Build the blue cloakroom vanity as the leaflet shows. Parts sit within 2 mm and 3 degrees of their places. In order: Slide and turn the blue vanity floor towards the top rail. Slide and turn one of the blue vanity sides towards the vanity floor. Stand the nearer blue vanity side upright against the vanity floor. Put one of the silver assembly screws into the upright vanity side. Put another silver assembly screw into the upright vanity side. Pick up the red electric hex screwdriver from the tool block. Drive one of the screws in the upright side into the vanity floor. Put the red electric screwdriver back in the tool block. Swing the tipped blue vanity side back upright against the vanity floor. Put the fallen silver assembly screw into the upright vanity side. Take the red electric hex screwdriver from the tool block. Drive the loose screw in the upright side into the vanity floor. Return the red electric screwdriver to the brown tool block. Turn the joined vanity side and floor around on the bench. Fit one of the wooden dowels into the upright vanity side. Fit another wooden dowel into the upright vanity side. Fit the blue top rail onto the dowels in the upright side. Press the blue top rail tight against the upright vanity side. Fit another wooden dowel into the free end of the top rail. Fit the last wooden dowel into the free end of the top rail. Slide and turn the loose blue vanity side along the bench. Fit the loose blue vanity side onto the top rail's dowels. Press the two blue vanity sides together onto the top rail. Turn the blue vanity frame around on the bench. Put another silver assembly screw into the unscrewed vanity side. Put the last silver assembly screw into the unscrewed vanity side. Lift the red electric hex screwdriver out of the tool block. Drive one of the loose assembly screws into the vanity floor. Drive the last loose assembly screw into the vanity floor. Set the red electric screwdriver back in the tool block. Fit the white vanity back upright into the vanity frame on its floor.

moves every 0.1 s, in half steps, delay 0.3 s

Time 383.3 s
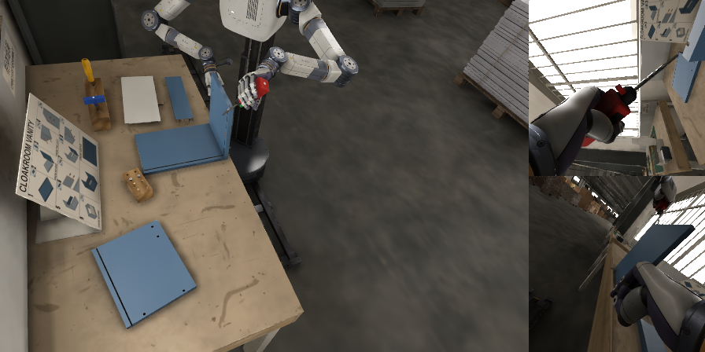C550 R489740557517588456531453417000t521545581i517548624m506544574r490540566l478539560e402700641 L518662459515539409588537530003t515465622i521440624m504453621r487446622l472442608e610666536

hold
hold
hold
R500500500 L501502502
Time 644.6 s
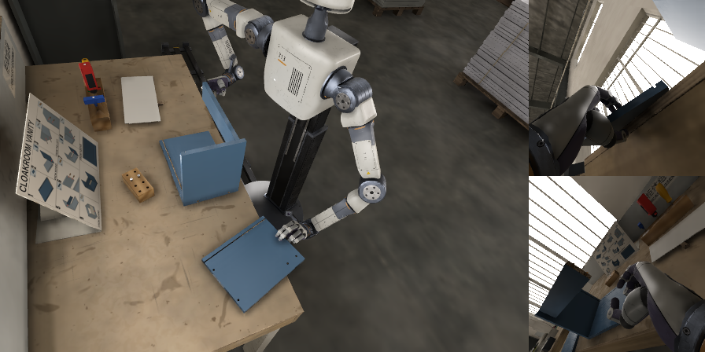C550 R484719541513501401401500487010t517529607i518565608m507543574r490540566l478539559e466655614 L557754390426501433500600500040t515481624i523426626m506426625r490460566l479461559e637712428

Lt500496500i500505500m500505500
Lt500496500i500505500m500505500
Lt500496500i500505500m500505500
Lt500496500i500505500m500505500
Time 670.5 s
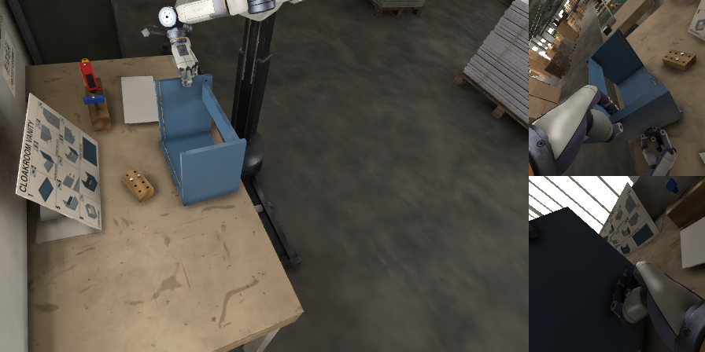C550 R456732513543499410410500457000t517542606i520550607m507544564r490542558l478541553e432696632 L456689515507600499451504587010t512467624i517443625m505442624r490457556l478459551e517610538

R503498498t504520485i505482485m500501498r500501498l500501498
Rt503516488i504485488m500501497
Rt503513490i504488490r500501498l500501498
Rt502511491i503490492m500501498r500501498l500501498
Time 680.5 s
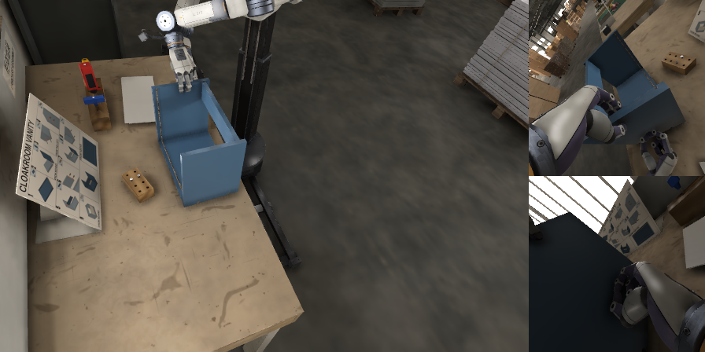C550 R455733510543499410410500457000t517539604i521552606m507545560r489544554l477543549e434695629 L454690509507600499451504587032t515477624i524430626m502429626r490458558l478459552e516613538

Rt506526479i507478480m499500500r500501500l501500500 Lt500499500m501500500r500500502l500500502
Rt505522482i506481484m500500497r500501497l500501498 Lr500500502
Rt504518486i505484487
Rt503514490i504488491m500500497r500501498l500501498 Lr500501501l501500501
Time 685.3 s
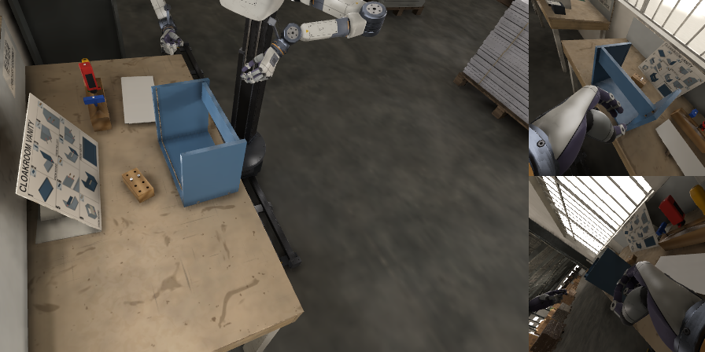C550 R439697595580500440440500420000t517542604i519552606m507543572r490540563l479539557e383648696 L516675525420558514499475597020t515470624i523436626m506436626r490460566l479461560e633626572

Rt501503497i501497497m500500497r500500497l500500498 L522508505499504513500
Rt501498500i501501500m500500497l500500498e499500498 L516508499497500507500e499470498
Rt500496501i500503501m500500497r500501497l500501498 L518508498497498507500e496462493
Rm500501498r499501499e498498497 L516508506498502508500e493460485
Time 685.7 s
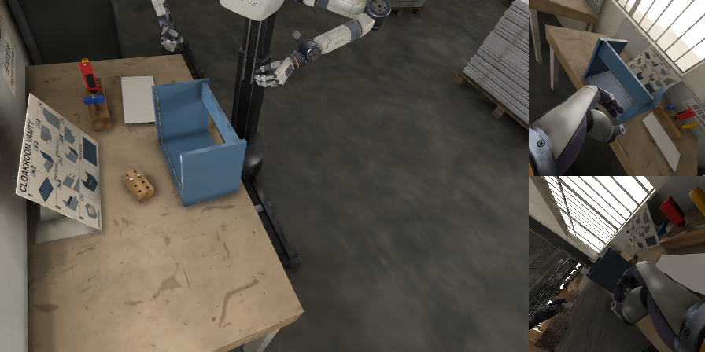C550 R439697596581500441441500419000t517542604i519552606m507543568r490540560l479540554e383647696 L527679530412542521511475596020t515470624i523436626m506436626r490460566l479461560e638623584

Rt501503498i501497498m500501500r499501501l500501501 L512508511499506510500e492466484
Rt503516490i504486490m500500502l500500502 L510510512501506509500e494484490
Rt505525481i506478481m500500501l500500501 L515510509501504509500
Ri505480482m500501498r500501498l500500498 L533518515497506518500
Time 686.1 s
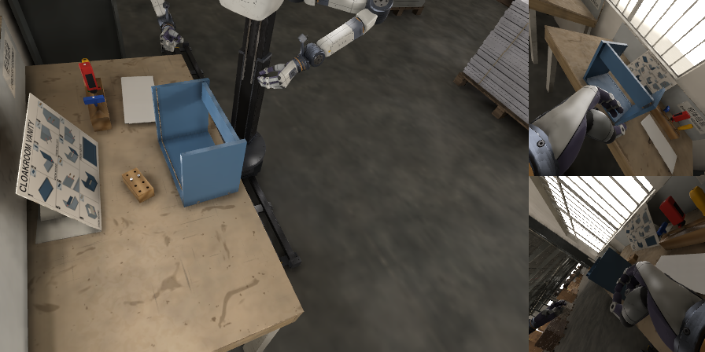C550 R439697596581500441441500419000t517539605i520554607m507544565r490541557l479541552e383647696 L531680530410537521513478597020t515470624i523436626m506436626r490460566l479461560e637616581

Rt504519485i505483486m500500497l500501498 L550528523495510529500
Rt503515489i504486490m500500497r500501497l500501498 L559534526494512535500
Rt502510492i503490493m500500497r500501498l500501498 L559534526493512538500
R500500500t501506495i502494496r500501498 L557534526493510538500
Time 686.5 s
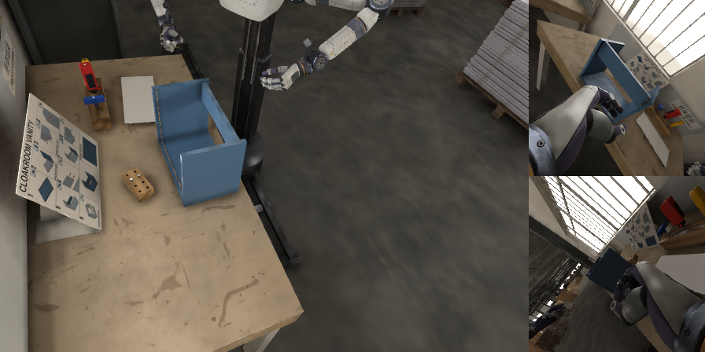C550 R439697596581500441441500419000t518542603i519552606m507545565r490542558l478541552e383647696 L535683533407528524519480596020t515470624i523436626m506436626r490460566l479461560e636614580

Rt501501498i502498499m500501497r500501498l500501498 L553532523492510536500
Rt500496501i500503502r500501498 L543526520490508530500
Rt499496501i498504502m500501501r500501500l500500501 L531518516493506523500
Rm500499504r500499503l501498503 L517508508497504514500
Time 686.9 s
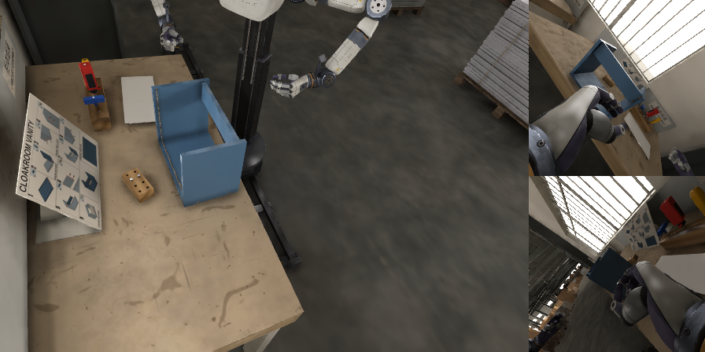C550 R439697596581500441441500419000t518542603i521552605m507545561r490543555l478542550e383647696 L547689538405506531530491595020t515470624i523436626m506436626r490460566l479461560e634620574

Rt501509495i501492494m500499506r500498505l501498504 L507502503499502506500
Rt504520486i504481485 L500500500
Rt505525480i504477480m500500501r500500501l501500501
Rt504521485i502482486m500500497r500501497l500501498
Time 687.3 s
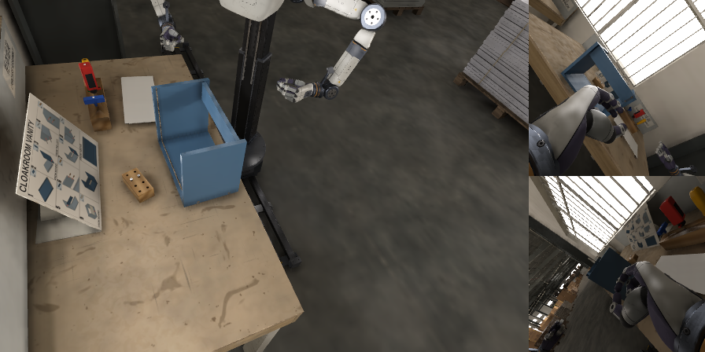C550 R439697596581500441441500419000t517538604i520555607m507545563r490543556l478542551e383647696 L553691541406494534534499594020t515470624i523436626m506436626r490460566l479461560e632625571

Rt504517488i503485489r500501497
Rt504513491i504488491m500500497
R499500498t503508494i503492494m500501497r500501498l500501498
Rt502504497i502496497r500501498
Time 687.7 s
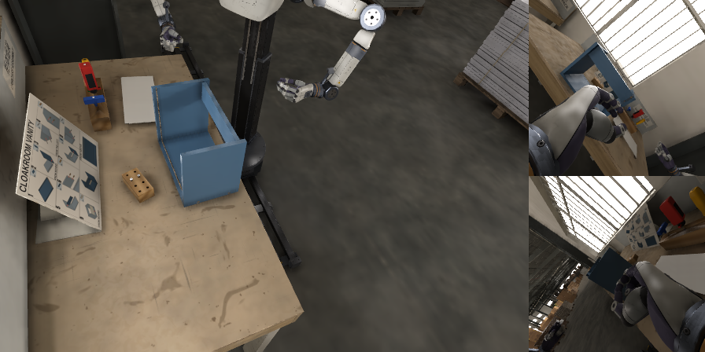C550 R439697596581500441441500419000t516542603i520552606m507544564r490543557l478542551e383647696 L553691541406494534534499594020t515470624i523436626m506436626r490460566l479461560e632625571

Rt502499499i501501500m500501497r499501498l500501498
Rt501496501i500504502m500501499r499501499l500500499
Rm500500503r500499502l501499502
Rt500501500i500499500m499499506r500498504l501498504
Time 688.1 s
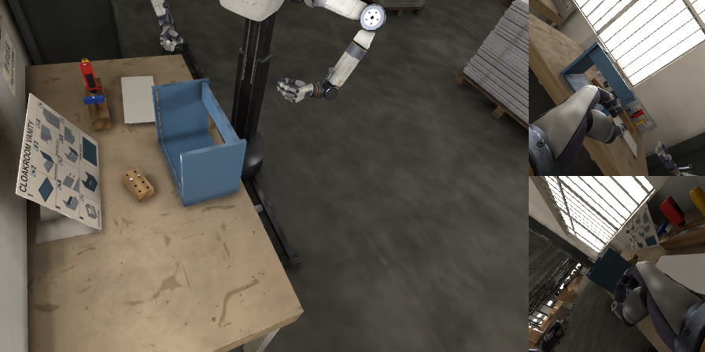C550 R439697596581500441441500419000t517542603i520552605m507545560r490544554l478543549e383647696 L553691541406494534534499594020t515470624i523436626m506436626r490460566l479461560e632625571

Rt502514491i503486490m499498506r500498505l501498504 B501501499
Rt504524482i505478481m500499503r500500502 B504506496
Rt505523482i506480482m500500499r500501499l500501499 B509512491
Rt504519486i505483486m500500497r500501497l500501498 B515519486
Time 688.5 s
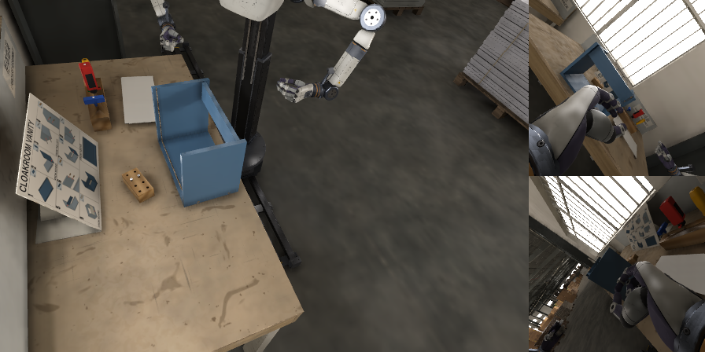C550 R439697596581500441441500419000t517540603i520553606m506545564r490542557l478541551e383647696 L553691541406494534534499594020t515470624i523436626m506436626r490460566l479461560e632625571

Rt503515490i504486490m500500497 B520527481
Rt502510493i503490493m500501497r500501498l500501498 B524534477
Rt502506496i503494496m500501497r500501498l500501498 B528540472
Rt501501498i501498499r500501498 B531545469
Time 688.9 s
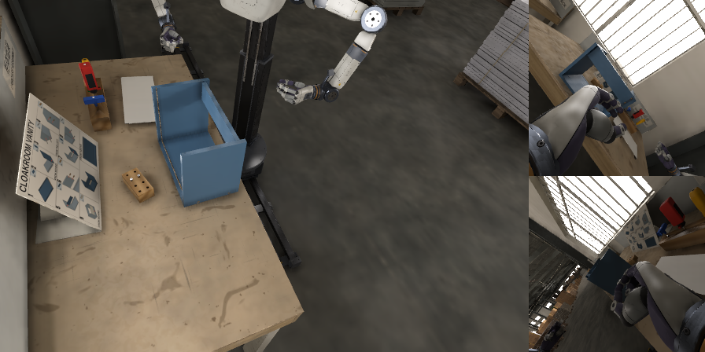C550 R440697592579499438438500421000t517542603i519552605m506544563r490543556l478542551e388647692 L552691534407494537537499593020t515470624i523436626m506436626r490460566l479461560e632625558

Rt500497501i499503502m500501498r500501498l500501498 B533550466
Rt499496502i496505503m500500502r500500501l501500501 B534555463
Rm500499504r500499503l501499503 B534559461
Rt501508495i501492494m500499506r500498505l501498505 B535562460
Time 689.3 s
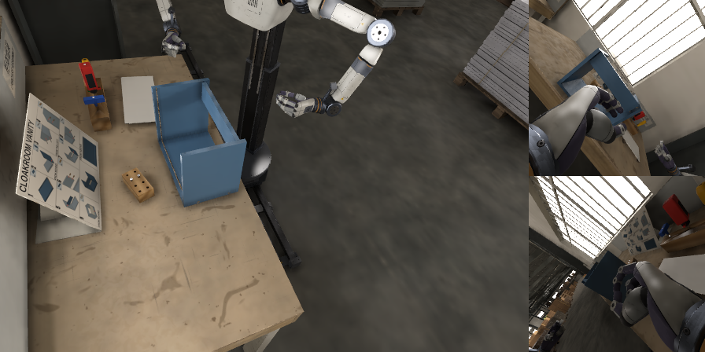C550 R444697579573499432432500427000t518541603i523552605m506545560r490544554l477543549e402647683 L551691512411494545545499589020t515470624i523436626m506436626r490460566l479461560e633625528

Rt504521486i504480485 B533564460
Rt505526479i504477479m500500501r500500501l501499501 B530565460
Rt504521484i502482486m500500497r500501497l500501498 B529566459
Rt505517487i504484488r500501497l500501498 B526563461
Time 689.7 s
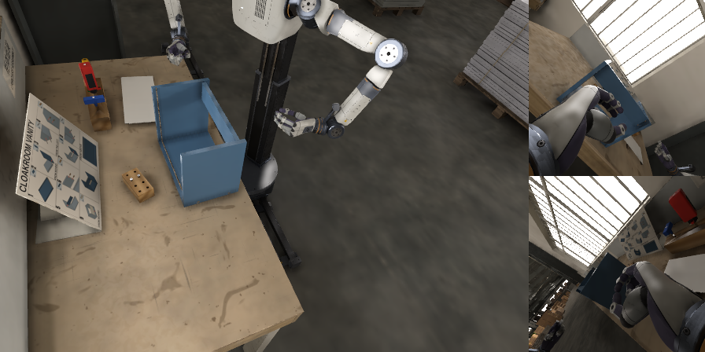C550 R451697562565500424424500435000t517541603i522551605m506544564r490542558l478541552e421647671 L549691483416494555555499584020t515470624i523436626m506436626r490460566l479461560e633625490

Rt504513491i504488491l500501498 B522561463
Rt503508494i503492494m500501497r499501498l500501498 B519557466
Rt503504497i502496497r499501498 B516552469
Rt502499499i501501500m500501497r500501498l500501498 B513547472
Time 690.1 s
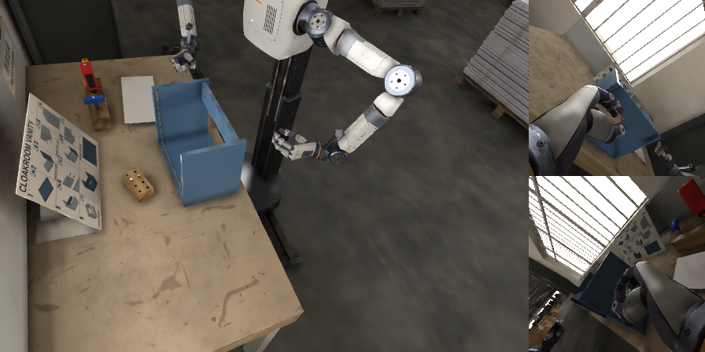C550 R459697545556500417417500444000t516542603i519552606m506544562r490543556l478542551e442647657 L547692455423494564564499577020t515470624i523436626m506436626r490460566l479461560e631625453

Rt501496501i500504502m500501500l500500499 B511540476
Ri499504502m500499503r500499502l501499502 B508532481
Rt500501499i500499499m500499506r500498504l501498504 B505525486
Rt503514491i503486490m500499506r500498505l501498504 B503516491
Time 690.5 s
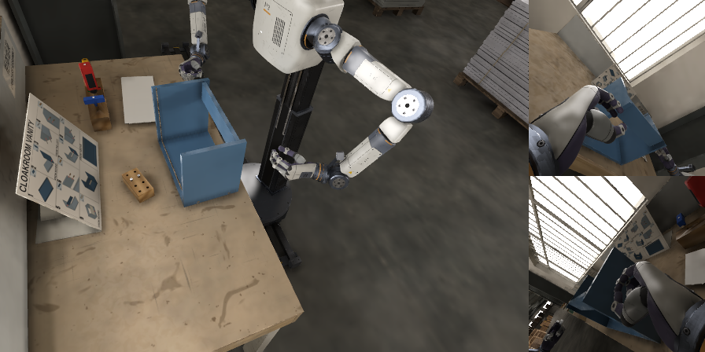C550 R465697533548500412412500452000t517541603i521552606m506546559r490544554l478543549e458647647 L545692435429494571571499571020t515470624i523436626m506436626r490460566l479461560e629625427

Rt505524482i505478481m500500503r500500502 B502507495
Rt505523482i506480482m500500499r500501499l500501499
Rt504519486i505483486m500500497r500501497l500501498
Rt503515490i504486490
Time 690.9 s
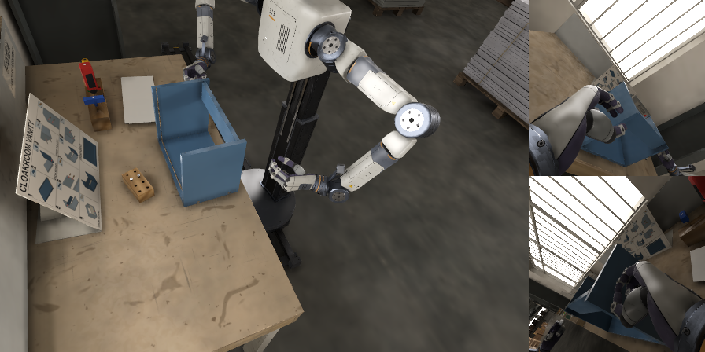C550 R468697528545500411411500455000t517541602i519552605m506545565r490542558l478541553e464647643 L545692427432494573573499568020t515470624i523436626m506436626r490460566l479461560e629625418

Rt502511493i503489493m500501497r500501498l500501498
Rt502506495i503494496r500501498l500501498
Rt501502498i502498499m500501497r499501498
Rt500497501i499502502r499501498l500501498
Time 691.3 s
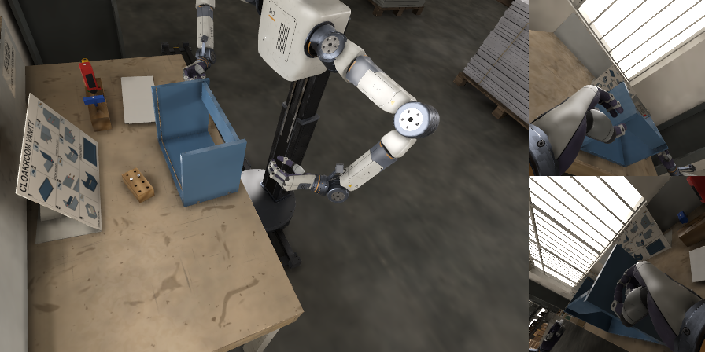C550 R468697529545499411411500455000t517542603i519552605m506545563r490543556l478542551e464647643 L544691428432494573573499568020t515470624i523436626m506436626r490460566l479461560e628625418

Rt499496502i496505503m500500501r499500500l500500501
Ri498503502m500499504r500499503l501499503
Rt501507496i501493495m500498506r500498505l501498505
Rt503520487i503482486
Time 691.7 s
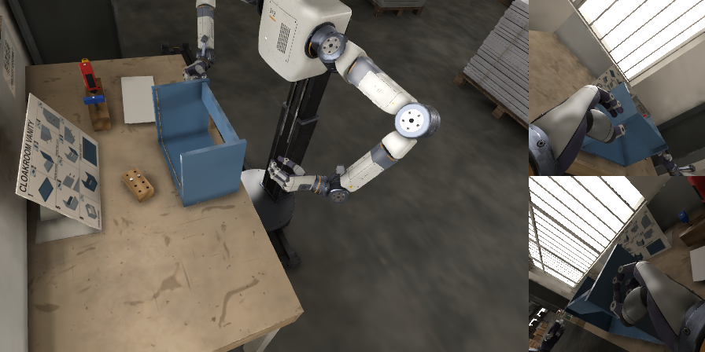C550 R468697528545500411411500455000t517540603i521553606m507546560r490544554l477543549e464647643 L544691427432494573573499568020t515470624i523436626m506436626r490460566l479461560e629625418

Rt505526479i504477479m500500501r500500501l501499501 Lt509496500i501491501m501497501
Rt505524481i503480483m500501499r500501498l501500499 Lt534482494i503470500m501483504r500502510l500500502
Rt506523481i505479482m500501498l500501498 Lt548463481i503445490m500450502r497481544l498496524
Ri506479481 Lt539449465i502438475m498426484r493432551l489467544
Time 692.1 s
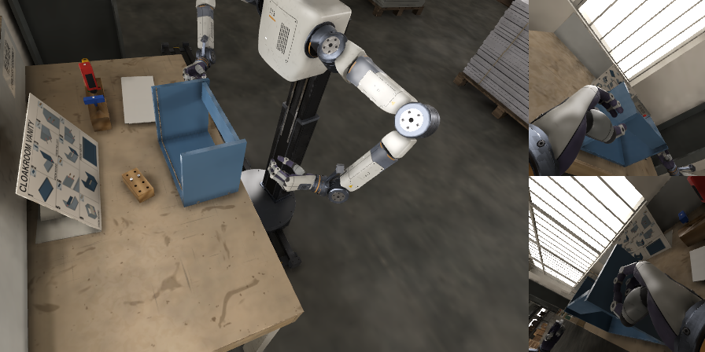C550 R468697528545500411411500455000t516542603i521551605m506544566r490542559l478541553e464647643 L544691427432494573573499568020t516470624i524435626m506436626r490460566l479461560e629625418

Rt507522480m500500499 Lt508444457i500456475m497436474r493400519l485428530
Rt507521480i507480481m500500499r500500499 Lt492461468r495421490l484426502
Lt493484486i500493493m499491493r499464482l489455484
Ri507481481 Lt497498499i498504504m500504504r500490492
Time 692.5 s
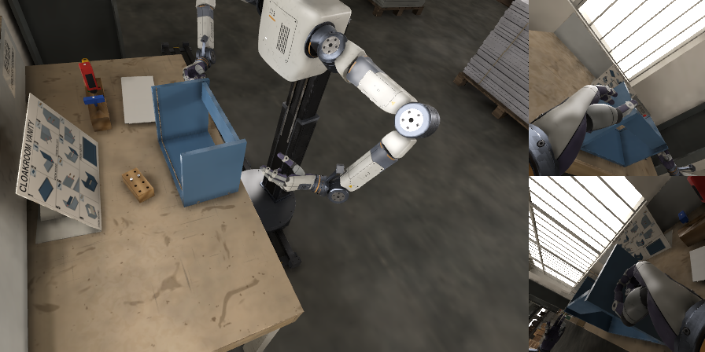C550 R468697528545500411411500455000t515543604i519552606m507545564r490543557l478542551e464647643 L544691428432494573573499568040t570426599i527371611m506371622r485418621l477442598e629625418

Rt507520480 Lt498511508i492530522m499537520r501512508l499498498
Rt506520480 Lt489524513i490563528m500584507r503558517l503530514
Rt506519480i507482482 Lt478537509i494580517m502592471r506592489l512569503
Lt467544496i498556504m503561451r506578456l515573473
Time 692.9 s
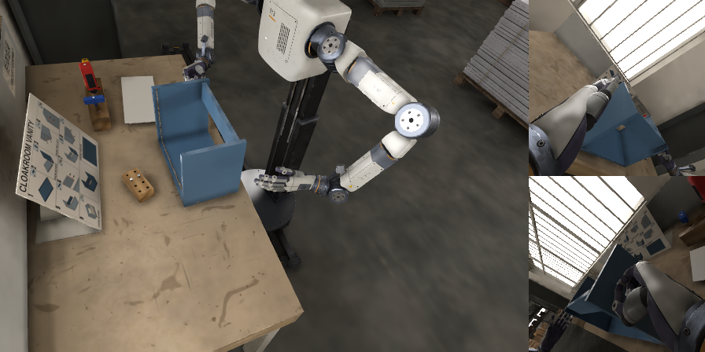C550 R468697528545500411411500455000t516543603i519552606m507545563r490543556l478542551e464647643 L544691428432494573573499568026t561400577i525363604m504356611r483360603l461381589e629625418

Ri507483483 Lt475531493i501531496r504538452l509545459
Rt506519481 Lt486518494l505511471
Ri507484483 Lt494506498i501506498m500501494l503500488
Rt506518482i507485484m500500499r500501499l500500499 Lt498502498i500503499m500500496r500499495
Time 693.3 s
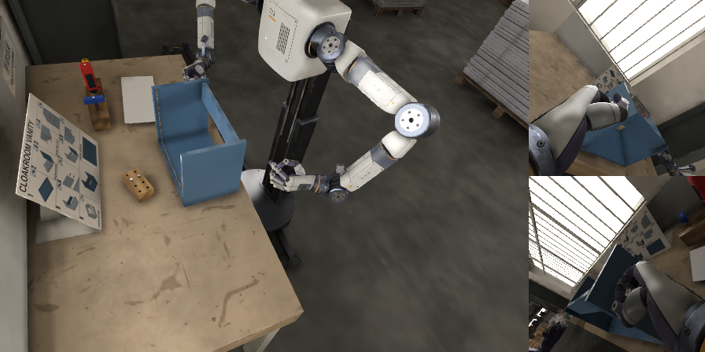C550 R468697528545500411411500455000t516542602i520551604m507545563r490543556l478542551e464647643 L544691428432494573573499568000t532443585i517444627m506455584r489458584l473458581e629625418

R507500489t505514486i506488488m500501497r500501498l500501498 L484504501t498502499i500502500r500499496l501500497
R516500473501502502500t504511490i505491492r500501498 L462508500t498502499i500501500
R521500466t503507494i502494495m500501497r500501498l500501498 L432512501
R517500468t502503497i503498499m500501498r500501498 L409518498
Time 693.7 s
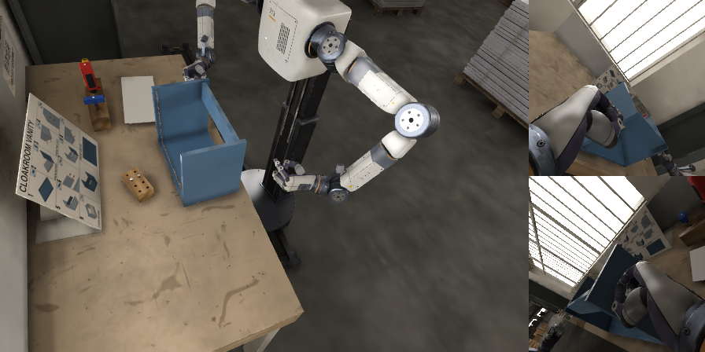C550 R468697528545500411411500455000t516542601i520551604m507545562r490543556l478542551e464648643 L544691428432494573573499568000t523454581i517451625m506457575r490460568l477461561e628625418

R508500479t501499500i502502502m500501498r500501498l500501498 L401520504
R504500491t501494503i501506504l500501499 L405518508
R500500500t500494504i499507505m500499502r500500501l501499502 L426512518
Rt501505499i500496498m500498506r500499504l502497504 L449506528
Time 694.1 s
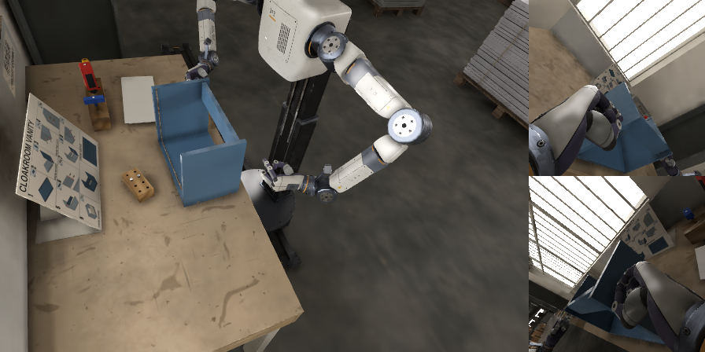C550 R472697522544500410410500456000t517541601i521552603m507546559r490544553l477543548e463653640 L530694428432494573574499568000t521456580i517452625m506457574r490460566l477461559e621633415

Rt503519489i503482487m500498506r500499505l502497505 L473502529
Rt505527480i504475478r500499503l501499503 L486500526
Rt505522483i505481484m500501500r499500500l500501500 L492500514500502500500
Rt504518487i505484488m500500497r499501498l500501498
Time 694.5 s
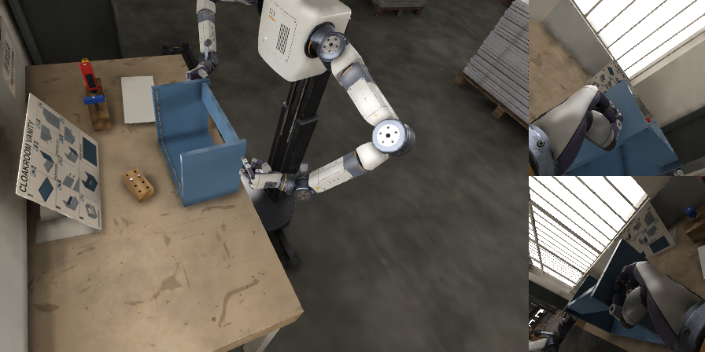C550 R472697521544500410410500456000t517540602i522553605m507545562r490543556l478541550e463653640 L516697432432494573574499568000t521456580i517452625m506457574r490460566l477461559e616639413

Rt504514490i505487491m500500497 L500500500
Rt503510493i504490494m500501497r500501498l500501498
Rt502505496i503494497m500501497r500501498l500501498
Rt502501498i502498499r500501498
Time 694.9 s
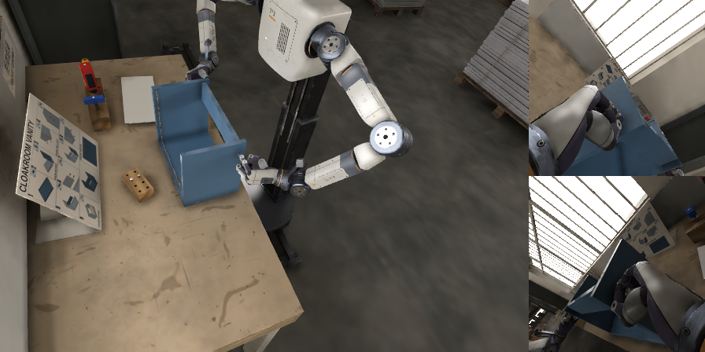C550 R472697521544500410410500456000t516542603i519552605m507544562r490543556l478542551e463653640 L515697435433494574574499567000t521456580i517452625m506457574r490460566l477461559e615639413

R501502497t500496501i500503502m500501498r500501498l500501498 L499500503
R501502494t500495502i497505503m500500502r500500501l500500501 L498500504
R503502493t500496502m500499505r500499503l501498503 L497500507499498498500
R505500492t501507497i501493496m500498507r500498505l501498505 L497500507
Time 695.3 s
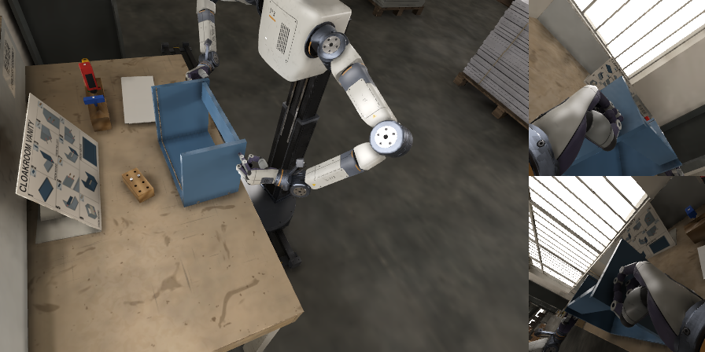C550 R472697522544500410410500456000t518541603i523551605m507545559r490544554l478543549e463653640 L515697435433494574574499567000t521456580i517452625m506457574r490460566l477461559e615639413

Rt503520487i503482486 L497500507
R502500496t505527480i504476479m500500501r500500501l501500501 L498500504
R502500496t504521484i503482485m500501497r500501497l500501498 L499500503
R504500495t504517487i504484488m500500497r500501497 L499500503
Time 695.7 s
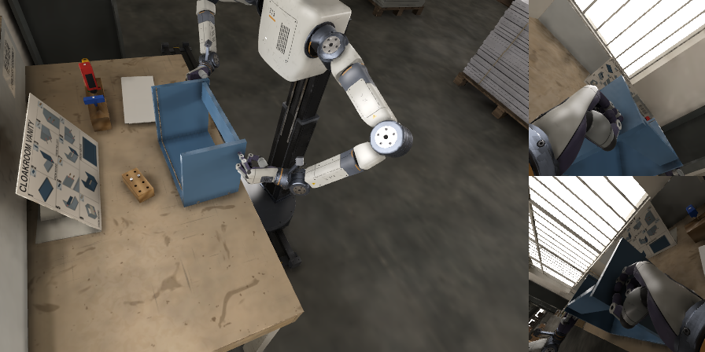C550 R472697520544500410410500456000t518541603i522551605m507544565r490542558l478541552e463654640 L514697436432495573574499568000t521456580i517452625m506457574r490460566l477461559e615639413

R504500495t504513490i504488491m500500497l500501498 L499500506
R506500494t503509493i503492494m500501497r500501498l500501498 L498500508
R506500491t502504497i502496498m500501497r500501498 L498500511
R508500490t501500500i501500501m500501497r500501498l500501498 L498500511
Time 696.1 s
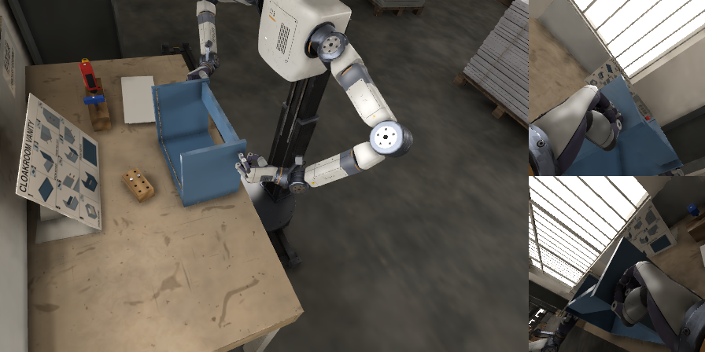C550 R473697519544500410410500456000t516542603i519552605m507544563r490543556l478542551e463655639 L514697436432495573573499568000t521456580i517452625m506457574r490460566l477461559e615640413

R510500489t501496502i500504503m500501499l500500499 L497500514
R511496488i499504503m500500503r500499501l501499502 L496500517
R512498485m500499506r500499504l501498504 L495500518
R513498483t501500501i500501502m500498507r500498505l501498505 L492500521
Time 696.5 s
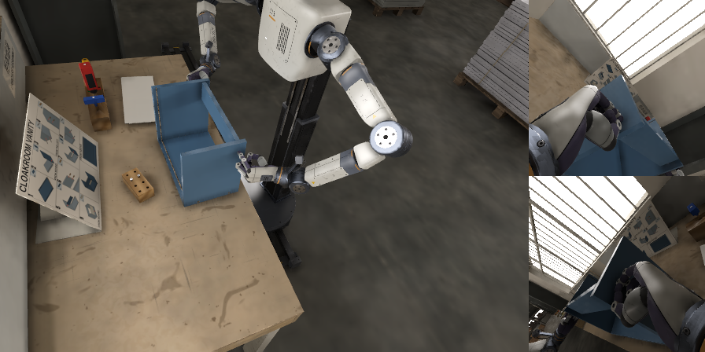C550 R473697519544500410410500456000t517541603i521551605m507546559r490544554l478543549e463655639 L514697437432495573573499568000t521456580i517452625m506457574r490460566l477461559e615640413

R514498481t502513493i502491495 L491500523i500502499
R516498480t504523484i504482487 L492500524
R517500482t505525482i505479485m500501499r500501499l500500499 L490500525i500503499
Rm500501498r500501498l500501498 Li500501500
